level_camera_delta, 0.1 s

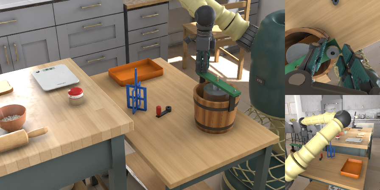R 247 769 1562, 0 100 0, 29 0 96, 37. Camera 1010, -1 50 86, 100 2 0

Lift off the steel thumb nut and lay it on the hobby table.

R500500500500500500478
